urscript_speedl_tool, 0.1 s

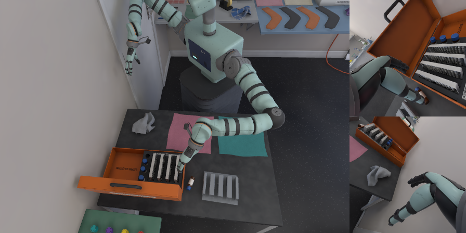R -288 736 893, 0 100 0, -42 0 -91, 81, tips 13 -10 103, 18 89 104, 3 90 105. L -24 850 364, -10 100 2, 58 4 82, 71, tips 12 3 105, 18 -81 106, 3 -79 107. Base. Camera 1010, -6 80 59, 100 8 0

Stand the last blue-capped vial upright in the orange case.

speedl(in_tool([0.000, 0.000, 0.000, 0.00, 0.00, 0.00]), a=5) # right
rq_move(0) # right
set_thumb([0.000, 0.000, 0.000]) # right
set_index([0.000, 0.000, 0.000]) # right
set_middle([0.000, 0.000, 0.000]) # right
speedl(in_tool([-0.093, -0.001, 0.029, -0.02, 0.13, -0.48]), a=5) # left
rq_move(11) # left
set_thumb([0.000, 0.000, 0.000]) # left
set_index([0.000, 0.000, 0.000]) # left
set_middle([0.000, 0.000, 0.000]) # left
set_base([0.000, 0.000, 0.00])
